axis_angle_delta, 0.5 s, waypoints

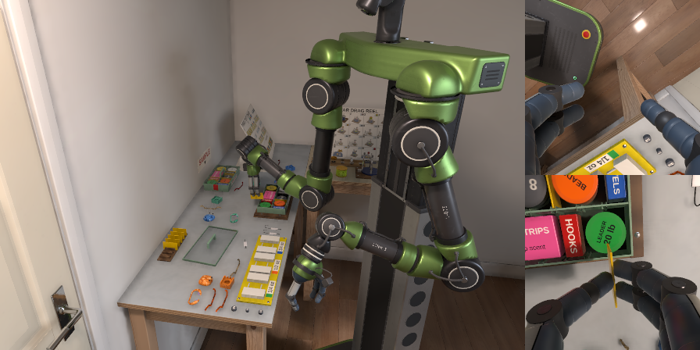R 219 -543 94, -4 12 -99, 51 86 8, 0, tips 0 -7 145, 12 7 147, -12 7 146. L 303 139 97, 0 0 -100, 97 25 0, 52, tips 0 35 145, 12 -34 147, -12 -34 147. Base. Camera 701 914 893, -30 -86 -42, -94 33 -1

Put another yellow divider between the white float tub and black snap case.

right position: -13.4 -6.4 -0.2; rotation: 0.66 0.73 -0.20 2.3; thumb: 0.0 1.0 -0.5; index: 0.0 -1.0 -0.4; middle: 0.0 -1.0 -0.4
left gripper: 5.3; thumb: 0.0 0.0 0.0; index: 0.0 0.0 0.0; middle: 0.0 0.0 0.0
base: 0.0 0.0 0.0
